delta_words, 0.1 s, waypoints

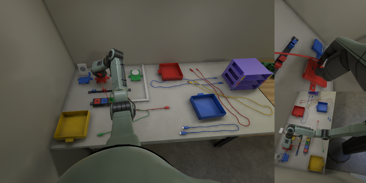R -267 662 670, -9 96 26, -99 -12 7, 0, tips 18 43 148, 21 70 149, 8 54 75, -14 52 67. Base. Head -17 51. Camera 721, 0 78 62, 100 0 0

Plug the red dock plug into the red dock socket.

R left 2 down 4 away 3 tipnear 2 tipright 2t502512497i502487496m500500500r500499501 B500500500 E501500
